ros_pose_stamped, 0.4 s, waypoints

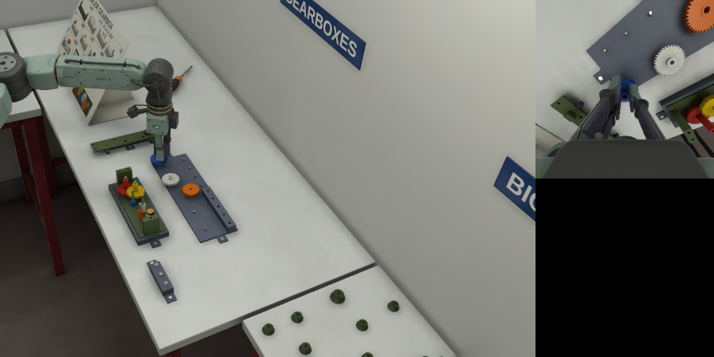R 779 -88 848, 0 0 -100, -85 -53 0, 11. Base. Camera -121 -1043 1921, 63 41 -66, 61 -78 9
pose: {position: {x: 0.7789, y: -0.0884, z: 0.8484}, orientation: {x: -0.875, y: 0.485, z: 0.000, w: 0.001}}
gripper: {position: 0.0113}
base: {forward: 0.0000, left: 0.0000, turn_left: 0.000}

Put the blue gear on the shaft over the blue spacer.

pose: {position: {x: 0.6545, y: -0.1479, z: 0.9189}, orientation: {x: -0.918, y: 0.396, z: 0.002, w: -0.002}}
gripper: {position: 0.0090}
base: {forward: 0.0001, left: -0.0001, turn_left: 0.000}
